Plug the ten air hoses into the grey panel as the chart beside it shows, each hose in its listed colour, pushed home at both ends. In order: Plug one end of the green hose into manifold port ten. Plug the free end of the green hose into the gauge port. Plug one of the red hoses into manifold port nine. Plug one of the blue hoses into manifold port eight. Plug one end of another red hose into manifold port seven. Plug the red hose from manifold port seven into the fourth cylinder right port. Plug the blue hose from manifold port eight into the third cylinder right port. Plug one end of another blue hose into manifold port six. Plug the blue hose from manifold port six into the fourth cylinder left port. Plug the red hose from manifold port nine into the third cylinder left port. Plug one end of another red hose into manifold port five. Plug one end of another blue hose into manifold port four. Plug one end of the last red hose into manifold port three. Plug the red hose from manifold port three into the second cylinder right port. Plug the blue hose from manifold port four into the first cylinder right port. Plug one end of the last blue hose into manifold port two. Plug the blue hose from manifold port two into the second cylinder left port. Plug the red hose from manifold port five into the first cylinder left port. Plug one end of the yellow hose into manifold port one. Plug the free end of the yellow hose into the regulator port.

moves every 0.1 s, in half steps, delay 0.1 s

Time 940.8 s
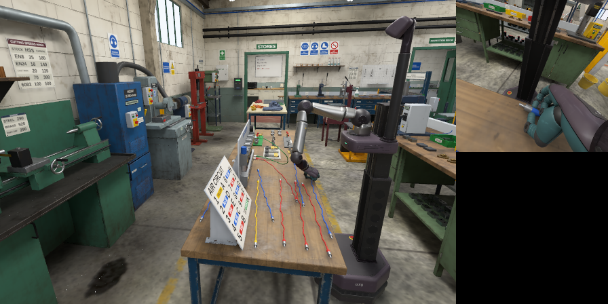C518 R641680643509592538598500478000t519536604i519559605m506544566r490540559l479540554e628560668

Rm500501498r500501498l500501498
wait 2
R505498503r500501499
R505486503
R501464504501498502500
R497440505501494502500t501515491m500500499
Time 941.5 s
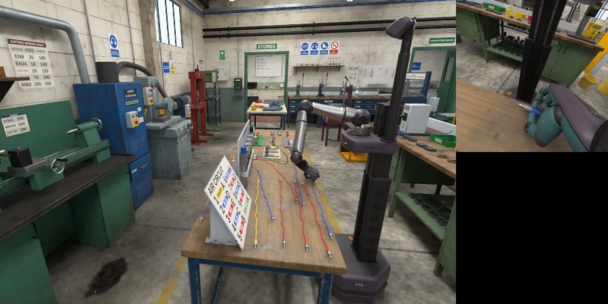C518 R641680643509592538598499478001t519536605i519559606m506545563r490542556l478541551e629559668

R485422511500488500500t501511494i502488493m500501498r499501499l500501499
R477416520500480500500t500506497i501492496
R461418529500470500500i500493496
R450426536500462500500
R441440539500456500500m500499501l501500501
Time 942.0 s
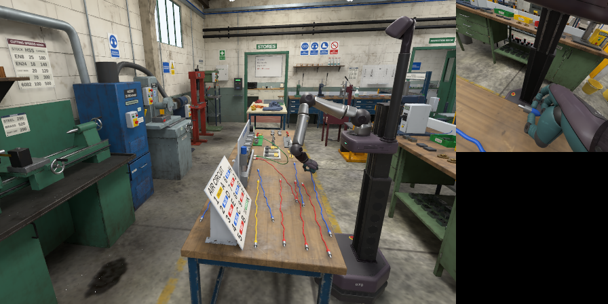C518 R637665645504592538599500488002t518535605i519559607m506546561r490543555l478542550e632547669

R438454542500454500500t501509495i502491495
R438470542500454500500t501511494i502489494
R438480542500454500500t501510495i502490495
R438488542500454500500t501507497i501493497
R438492542500452500500
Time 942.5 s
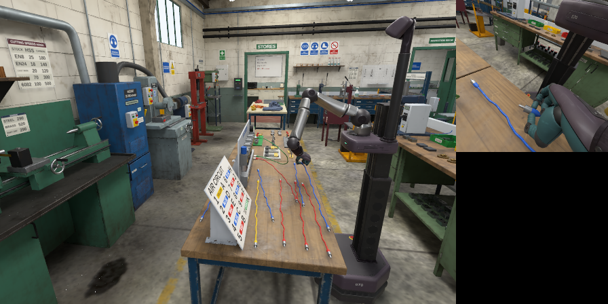C518 R623656654492593537598500520001t518535605i518558606m506545562r489543555l478543551e634541668

R438494544500452500500
R438494544500452500500t501508496i502492496l500499500
R436494545500454500500t501507496i502493496
R436494545500454500500t501509495i502491495
R436494545500454500500t501507496i501493496
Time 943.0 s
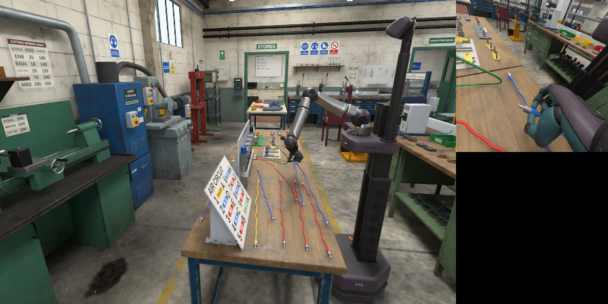C518 R609655662481593532585500552001t518535605i519559607m506545562r489543555l478542551e635539667

R438494544500452500500
R438494544500452500500t501509495i501491495
R438494544498452501500t501508496i501492496
R436496545498454501500t501510495i501491495
R436498545500454500500t501508496i501492496
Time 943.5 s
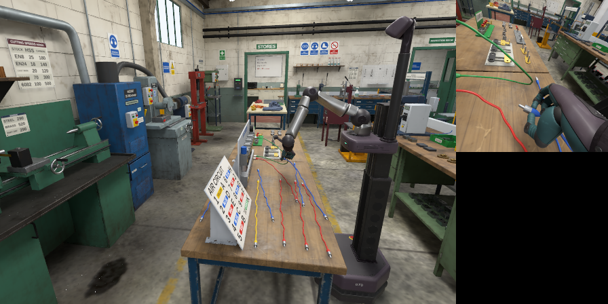C518 R595654671472593523563500578001t519535605i519558606m506545562r489543555l478542551e636538669

R436506545500454500500t501507497i501493497
R436514545500452500500t501509496i502492496
R436524543500454500500t501511494i502490494
R434532543500458500500t501513493i502488492
R428536537500466500500t501515492i502486491
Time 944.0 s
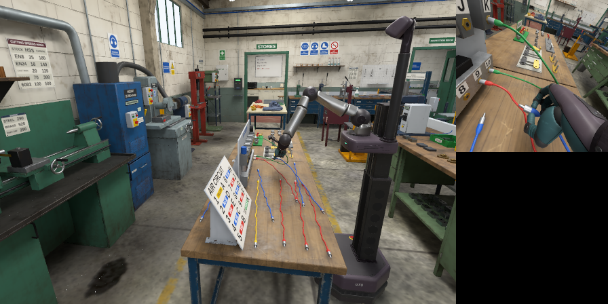C518 R581656680467593512534500594001t519535605i519559607m506545562r489543555l478542551e637538673

R424536532500474500500t502517490i504484490
R420532525
R422526520499492502500t502519489i503481488
R429520515i504482489
R442512509
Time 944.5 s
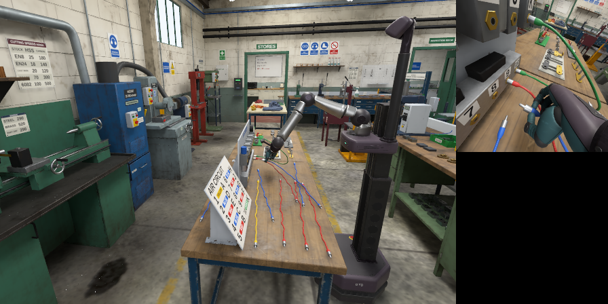C518 R566663685466594506517499599001t519536605i518558606m506545562r489543555l478542551e633548675

R458506507
R472502504
R487500504t502515492i503485491
Rt501511495i502489494m500501499l500501499
Rt501508497i502491496
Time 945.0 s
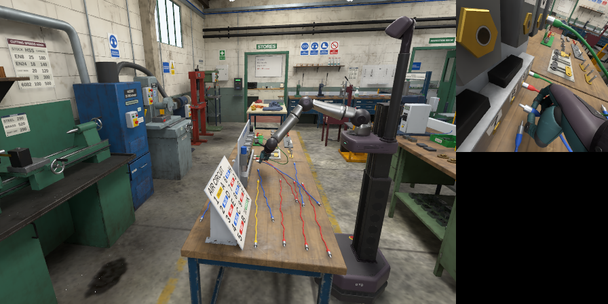C518 R555665687465593506516500599001t519536605i519558607m506545562r489543555l478542551e631555674

Rl501500500
Rt501509496m500500501
hold
hold
R499498502
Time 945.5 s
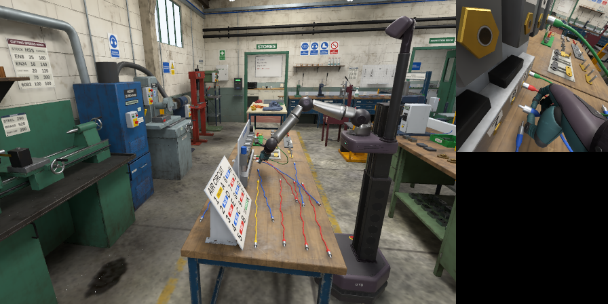C518 R555665687465593506516500599002t519535606i520558607m506546562r489543555l478542550e631555674

R495496504500498500500
R491496505
R487494506
R487496506500498500500
R487496506501498502500
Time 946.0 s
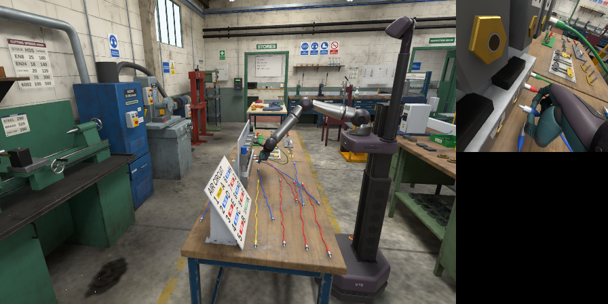C518 R554665688465593505516500599002t519535606i520558607m506546563r489543555l478542550e631556674

R490496503501498504500
R490494501502500508500
R492494500501500510500
R494492500501500510500t501510495i501490494
Rt501512494i501488492r500500501
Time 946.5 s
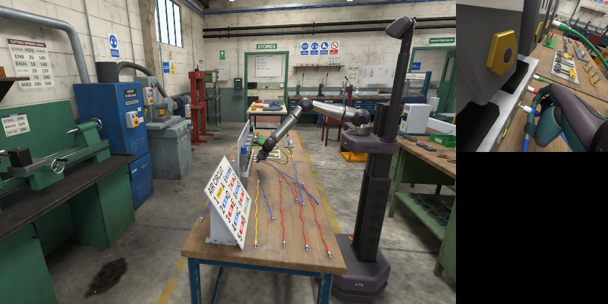C518 R551664689462592506515500599002t519535606i520559608m506546563r489543555l478542550e631556674

R496494499t502514492i502486491
Rt503516491i504485490
Rt503518489i504483488
Rt503520488i504481487
hold
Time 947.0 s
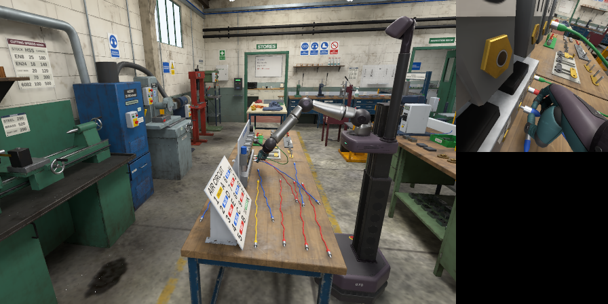C518 R551664689459591506515500599001t518536606i518558607m506546563r490543556l478542550e631556673

Rt504523484i505478483
R496498499501498502500t504524483i505477482
R492498500501498504500t504525483i506476482
R485498500
R479494500
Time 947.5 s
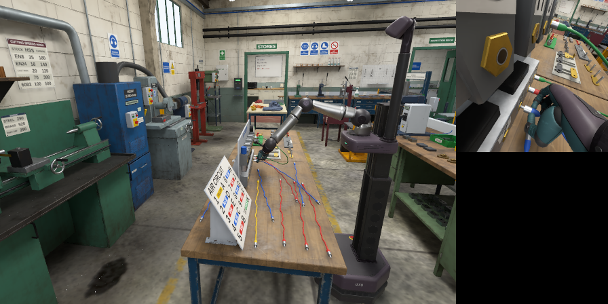C518 R551664689459591506515500599001t518536606i518558608m506546563r490543556l478542550e631556673

R477494501
R473492500
R471492501
R473492500
R473492500
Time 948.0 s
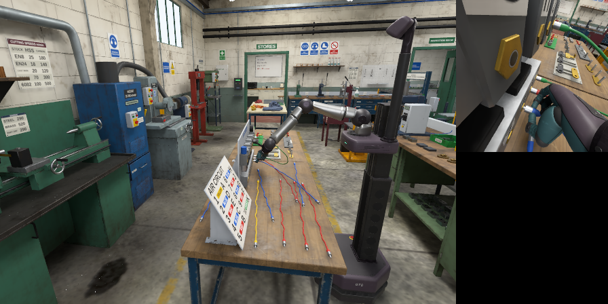C518 R549664689459591507515500599000t517537605i518559608m506546563r490543556l478542550e630558673

hold
hold
hold
hold
R489494499
R498496499
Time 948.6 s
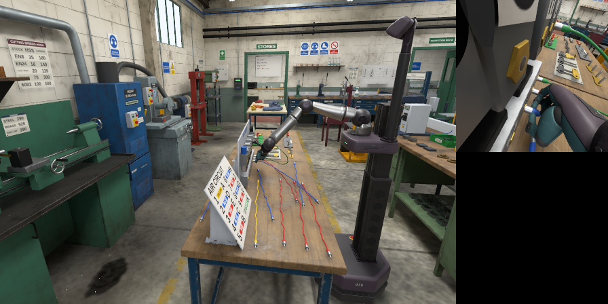C518 R548664689458591507515500599000t516537605i518559608m506546563r490543556l478542550e630559672

R504496499
R510498499
R510498499
hold
hold
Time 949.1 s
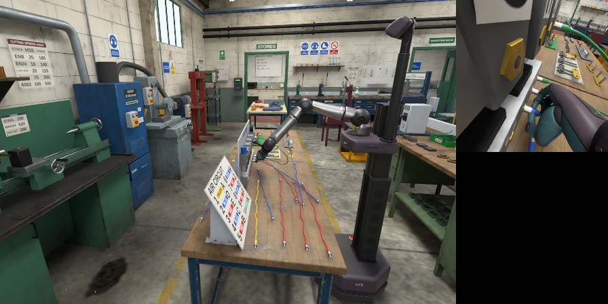C518 R548664689458590506514500599001t518537606i518559608m506546563r490543556l478542550e630557673

Rt503525482i506476482
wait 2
R504498501t501514492i503486492
R502498501t500499500i500499500
Rt500498500i500502500
Rt500496500i499504500
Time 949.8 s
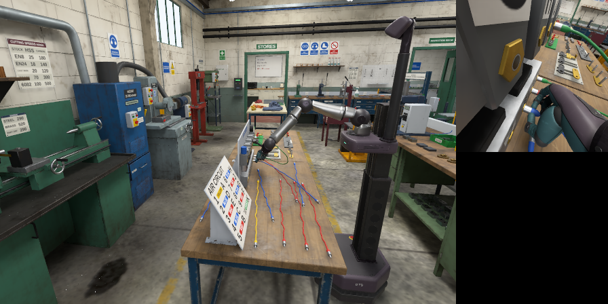C518 R549664689458591506514500599001t518536606i518559608m506546563r490543556l478542550e630557673

R502496499t500492501i499509499m500499503r500499502l500499501
R506488500t499490501i499508499m500498507r500498506l501498505
R516476497t499494501i499505500m500498507r500499504l500499504
R529466498t499499499i500501500m500499507r501497504l501498504
R548458494m500500505r500498504l501499504
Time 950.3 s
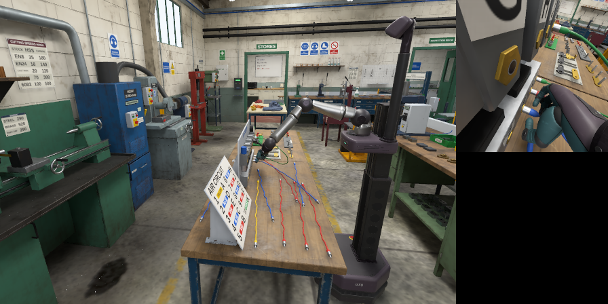C518 R549663689458591506514500599016t518525607i517568608m506544569r490542561l478540554e631556673

R566456490i500499500r500499505l501499504
R586462486
R600470484m500500501
R610480483l500500501
R614488482
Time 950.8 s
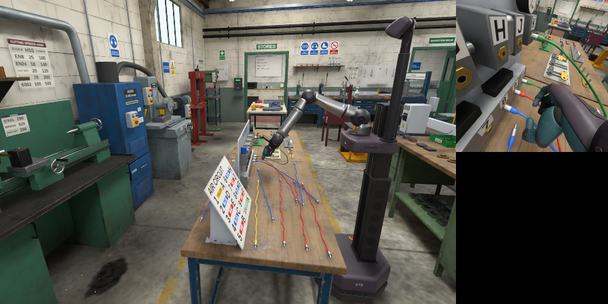C518 R561655687458590506514500599014t517526606i517568608m506543573r490540566l479539559e636542675

R606494484
R594498486
R572498489
R550500493
R528498496
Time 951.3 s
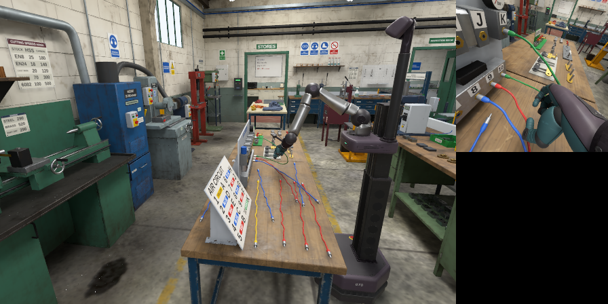C518 R583654683458590506514500599014t517526606i517568608m506543574r490540566l479539560e641532675

hold
hold
hold
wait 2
B501501500
B505508499
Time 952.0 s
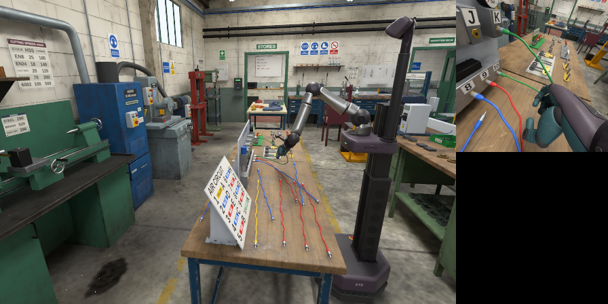C518 R587653683458591506514500599014t517526606i517568608m506543574r490540566l479539560e642531674

B513519497
B520529496
B521530496
B514522498
R505498503
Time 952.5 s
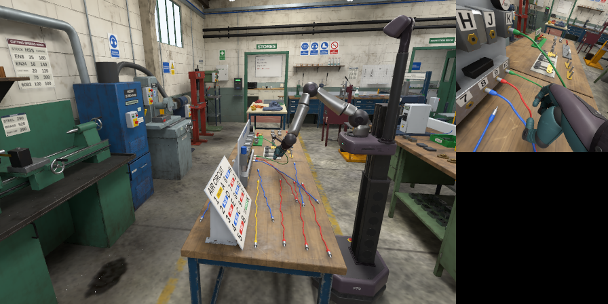C518 R579654675458591507515500599014t517526606i517568608m506543574r490540566l479539560e634531667

hold
hold
hold
hold
hold
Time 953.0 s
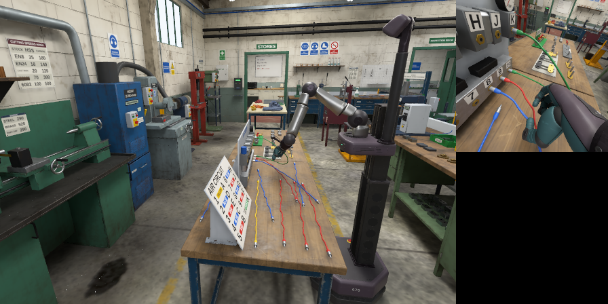C518 R578653674458591507515500599014t517526606i517568608m506543574r490540566l479539560e632531665

hold
hold
hold
R503500497500504500500
R503500491500510500500
R504500480500520500500
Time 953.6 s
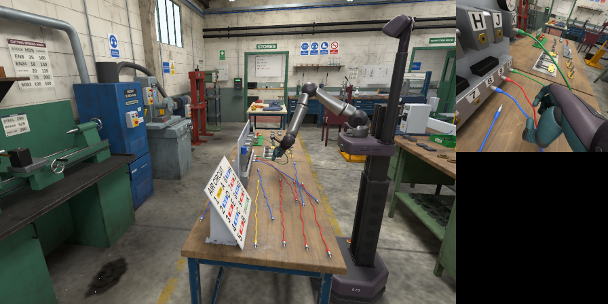C518 R577653674458591507516500599014t517526606i517568608m506543574r490540566l479539560e632531665

R505502469500530500500
R509502460500538500500
R511504453499544498500
R510504451498548499500
R510504449498548499500
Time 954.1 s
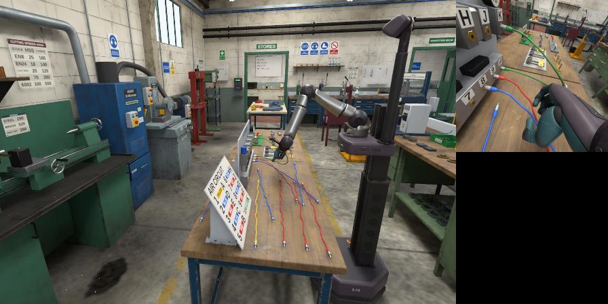C518 R578654668461591516536500593014t517526606i517568608m506543574r490540566l479539560e629534660

R508504451499548498500
R510504449499548498500
R508504451499550498500
R508504450498550501500
R508504451500550500500
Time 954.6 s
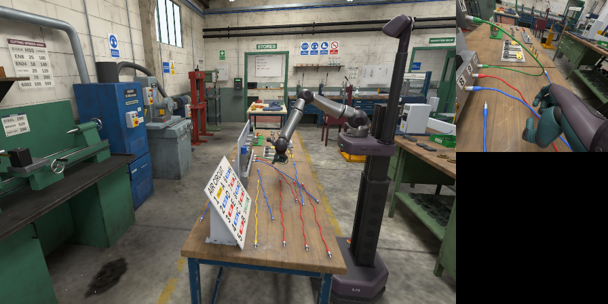C518 R580655657469591527566500575014t517526606i517568608m506543574r490540566l479539560e624541655

R508504451500548500500
R508504451499548498500
R508504451498548499500
R509504453498548501500
R509504453498548501500
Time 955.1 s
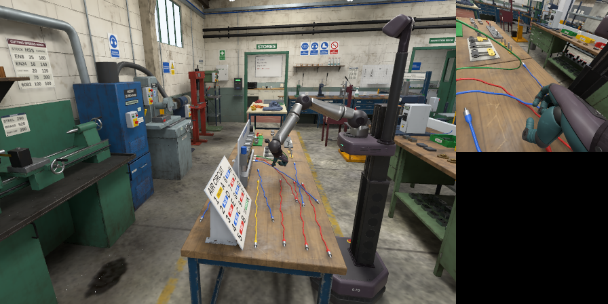C518 R582656647481591536588500547014t517526606i517568608m506543574r490540566l479539560e620550650

R509504453498548501500
R509504453498550501500
R507504454498550501500
R507504454498548499500
R508510458498546499500
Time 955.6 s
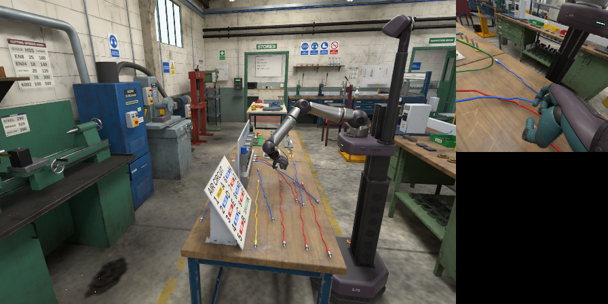C518 R584657637494592540599500513014t517526606i517568608m506543574r490540566l479539560e617557647

R507518462498540501500
R506534471500532500500
R504550480500522500500
R505562490500512500500
R505564496
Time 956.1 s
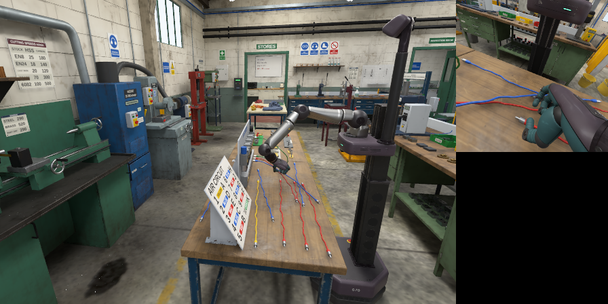C518 R585661630505592539599500487014t517526606i517568608m506543574r490540566l479539560e616565646

R504552501
R502538501
hold
R501508502
hold
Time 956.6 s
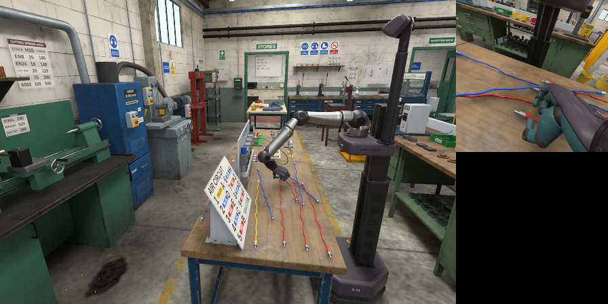C518 R585672629507592539599500484014t517526606i517568608m506543574r490540566l479539560e615574644

hold
hold
R502504506t500502500i500499500
R503510510t500504499i501495498m500500499r500500499l500500499
R502518514500498500500t500503500i500497500m500500501r501500500l501500500
R502524514t501505498i501495498m500500499r500500499l500500499
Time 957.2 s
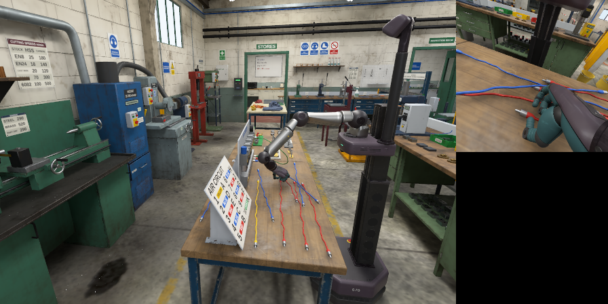C518 R585674629506592539599500484012t517528606i517566608m506543574r490540566l478539559e615574644

R501526510t500500501i500500501m500500501r500500501l500500501
R502526506t500502499i500496498m500500499r500500499l500500499
R502522501t500498501i500501501m500500501r500500501l500500501
R502516501
hold
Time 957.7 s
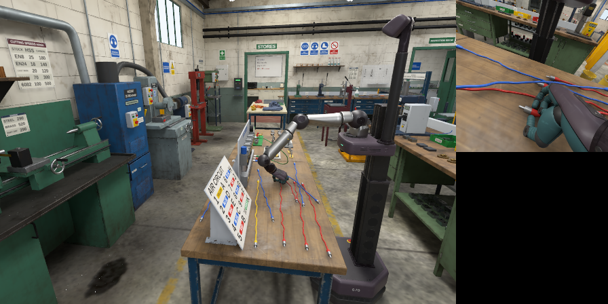C518 R585679631506592539599500485007t518531606i518563607m506543574r490540566l478539559e615579643

hold
Ri499501501
Rm500501501
Rt499499501
Ri499502501
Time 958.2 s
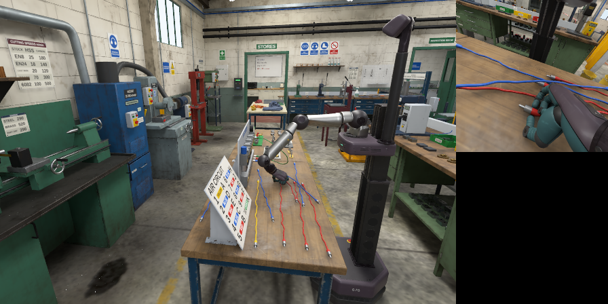C518 R585680631506592539599500485008t518530606i518564607m506543574r490540566l478539560e615580643

Rt499498502
Rt500502501i500498501
Rt500504501i501496501
Ri501495500
Rt500504500i501495500
